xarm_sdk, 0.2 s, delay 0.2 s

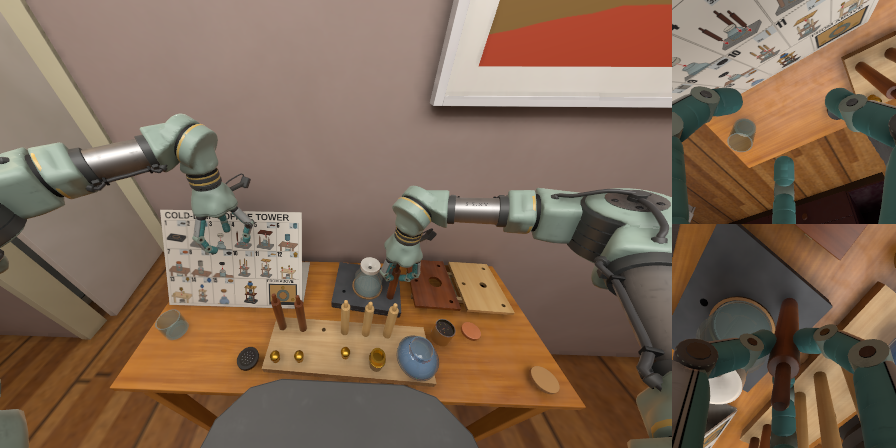R 523 -146 144, 8 0 -100, -100 -2 -8, 16, tips 0 -15 145, 15 8 145, -14 7 145. L 518 290 269, 0 0 -100, 1 -100 0, 69, tips 0 42 146, 37 -22 146, -37 -21 147. Base. Camera 113 4 645, 78 3 -62, 4 -100 0
right.set_servo_cartesian([523.0, -145.7, 144.0, -175.7, -0.1, -89.1])
right.set_gripper_position(93)
right.move_thumb(0.0, -15.1, 145.1)
right.move_index(14.6, 8.2, 145.3)
right.move_middle(-13.6, 7.5, 145.3)
left.set_servo_cartesian([518.0, 289.9, 269.1, 179.9, -0.1, 0.5])
left.set_gripper_position(415)
left.move_thumb(0.0, 42.4, 146.2)
left.move_index(36.8, -21.5, 146.1)
left.move_middle(-37.4, -21.4, 146.9)
base.move(0.0, 0.0, 0.0)

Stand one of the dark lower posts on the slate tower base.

right.set_servo_cartesian([522.8, -146.2, 136.2, -175.6, -0.1, -89.1])
right.set_gripper_position(3)
right.move_thumb(0.0, 3.2, 135.2)
right.move_index(-9.2, -5.8, 129.4)
right.move_middle(10.0, -5.6, 129.4)
left.set_servo_cartesian([517.8, 289.9, 269.2, 180.0, -0.1, 0.5])
left.move_thumb(0.0, 42.7, 146.2)
left.move_index(36.7, -21.5, 146.2)
left.move_middle(-37.3, -21.2, 147.0)
base.move(-0.2, 0.1, 0.0)
